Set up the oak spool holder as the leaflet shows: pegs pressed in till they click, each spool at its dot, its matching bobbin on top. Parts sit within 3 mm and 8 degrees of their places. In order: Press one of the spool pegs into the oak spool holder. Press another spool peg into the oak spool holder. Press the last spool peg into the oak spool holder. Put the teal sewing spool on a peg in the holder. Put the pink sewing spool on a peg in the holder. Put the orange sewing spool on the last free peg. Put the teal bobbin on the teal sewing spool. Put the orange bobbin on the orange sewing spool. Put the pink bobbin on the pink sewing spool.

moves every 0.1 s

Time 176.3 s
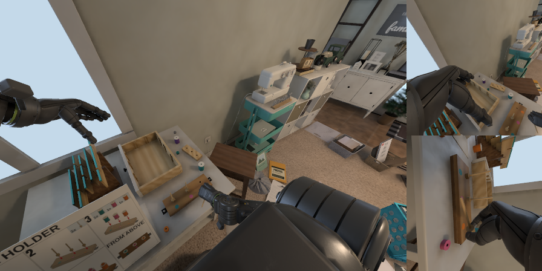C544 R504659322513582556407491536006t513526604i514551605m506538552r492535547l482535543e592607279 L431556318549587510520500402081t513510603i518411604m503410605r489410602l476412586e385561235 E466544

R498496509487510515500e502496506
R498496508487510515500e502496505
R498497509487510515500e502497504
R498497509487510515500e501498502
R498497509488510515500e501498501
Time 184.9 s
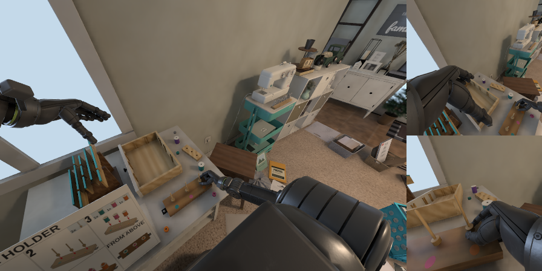C544 R496668340418557491484492598005t513527604i513551606m506538552r491536547l482535543e587611280 L431556318549587510520500402081t513510603i518411604m503410605r489410602l476412586e385561235 E466544

R500502499
hold
R500499499
hold
hold
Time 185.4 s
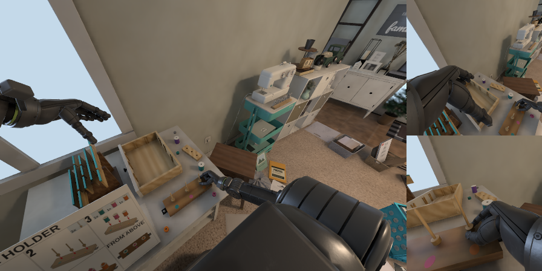C544 R496668340418557491484493598005t513527604i513551606m506538552r491536547l482535543e587611280 L431556318549587510520500402081t513510603i518411604m503410605r489410602l476412586e385561235 E466544

Rt499517494
hold
hold
hold
R500500500
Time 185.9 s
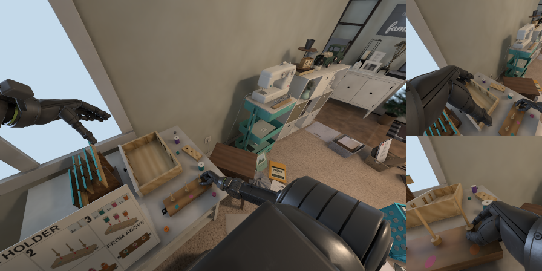C544 R496668340418557491484493598005t512527604i513551606m506538552r491536547l482535543e587611280 L431556318549587510520500402081t513510603i518411604m503410605r489410602l476412586e385561235 E466544

R501500500
hold
R501500500
R501501500
hold
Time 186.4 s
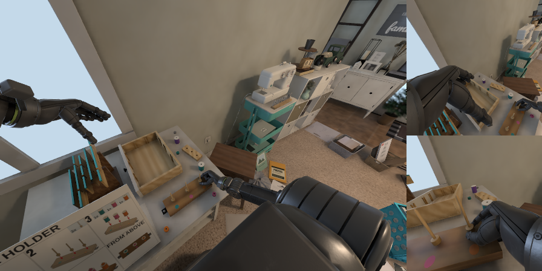C544 R496668340418557491484493598005t512526604i513551605m506538552r491536547l482535543e587611281 L431556318549587510520500402081t513510603i518411604m503410605r489410602l476412586e385561235 E466544

R500502500
R500502500
R500499499
R500499500
R500499500
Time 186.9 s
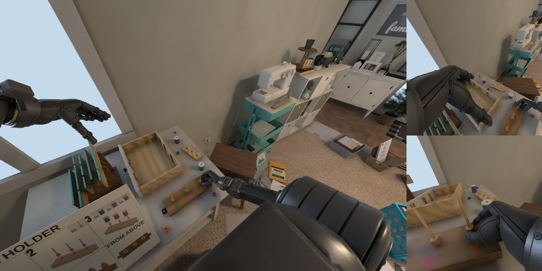C544 R496668340418557491484493598005t513526604i513551605m506538552r491536547l482535543e587611281 L431556318549587510520500402081t513510603i518411604m503410605r489410602l476412586e385561235 E466544

hold
hold
hold
Rt500514496i503486495
Rt500505499i501494499
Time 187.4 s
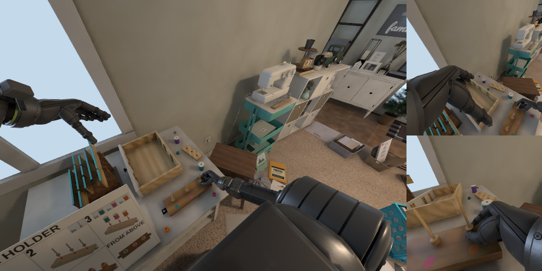C544 R496668340418557491484493598006t513526604i514551606m506538552r491536547l482535543e587611281 L431556318549587510520500402081t513510603i518411604m503410605r489410602l476412586e385561235 E466544

Rt500499500i500501500
hold
Rt500499500i499502500
Rt500499500i499502500
Rt500496500i500506500m500500501r500500501l500500501
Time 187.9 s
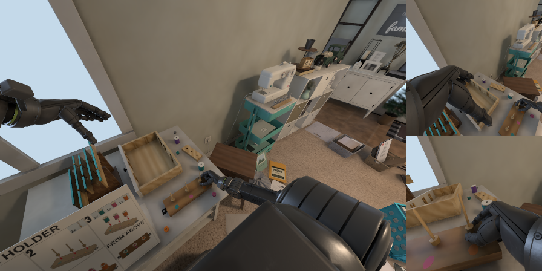C544 R496668340418557491484493598010t513523605i513554606m506538552r491536547l482535543e587611281 L431556318549587510520500402081t513510603i518411604m503410605r489410602l476412586e385561235 E466544

Rt500493500i500507500m500499504r500498503
Rt500495500m500499506r500499502l501498504
Rt500498500m500499506r500499505l500499503
Rm500500505
Rm500500504r500500503l500500501
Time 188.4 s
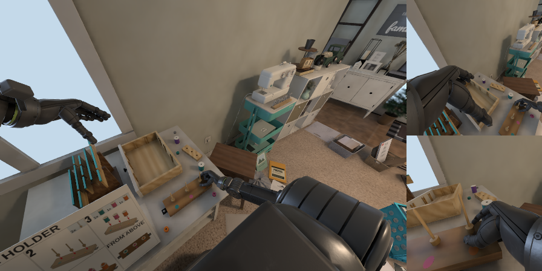C544 R496668340418557491484493598018t513518605i513560606m506537560r491534553l481534547e587611281 L431556318549587510520500402081t513510603i518411604m503410605r489410602l476412586e385561235 E466544

Rm500500502r500500502l501500501
Rm500500502l501500501
Rl500500501
Rr500500501l500500501
Rl500500501
Rr500499501
R500499499t500499500i500501500
R500498499500501496500l501500501
R499497499501501492500
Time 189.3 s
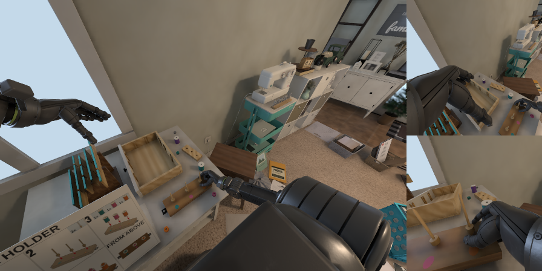C544 R496668340420559491484493598019t513517605i513561606m506537563r491533556l482533549e587611280 L431556318549587510520500402081t513510603i518411604m503410605r489410602l476412586e385561235 E466544

R498496499501501486500
R498495499501501482500l500499501
R498494499500501479500
R498494499500501478500
R498494499500502478500
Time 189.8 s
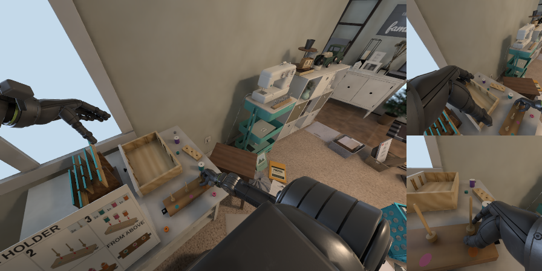C544 R496667340440579493484497599019t513517605i513561606m506537563r491533556l482533550e583616273 L431556318549587510520500402081t513510603i518411604m503410605r489410602l476412586e385561235 E466544

R498494499500502479500
R498494499500501483500
R499496499500501488500
R499498499500500493500
R500499499500500496500
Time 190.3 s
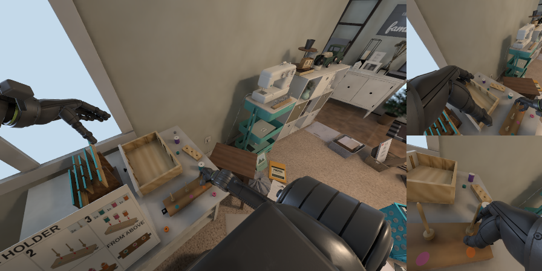C544 R496665340457590494485500599019t513517605i513561606m506537563r491533556l482533550e578619273 L431556318549587510520500402081t513510603i518411604m503410605r489410602l476412586e385561235 E466544

hold
hold
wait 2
R499500499t500504500i500495500
Rt500506500i500493500
Ri500493500
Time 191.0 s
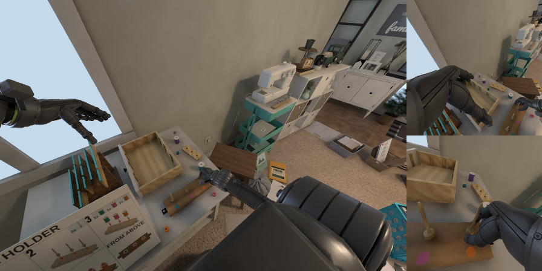C544 R495665340458591494485500599013t513521605i513556606m506537563r491533556l482533550e577619273 L431556318549587510520500402081t513510603i518411604m503410605r489410602l476412586e385561235 E466544

Rt500505500i501492500
Rt500505500i501492500
Rt500505500i501492500
Rt500507498i501490497l500500499
Rt502522491i504477488m500500498r500500498l501500498
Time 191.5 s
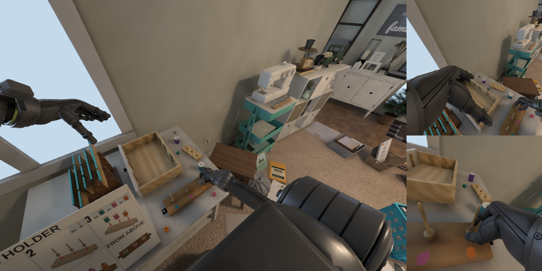C544 R495665340458591494485500599006t513524605i513550607m506537563r491533556l482533550e577619273 L431556318549587510520500402081t513510603i518411604m503410605r489410602l476412586e385561235 E466544

Rt504535482i507466478m500500497
Rt505538479i508465476r500500497l501500498
R501499498m500500497l501500498
Rr500500498l501500498
Rt506536480m500500497r500500498l500500498
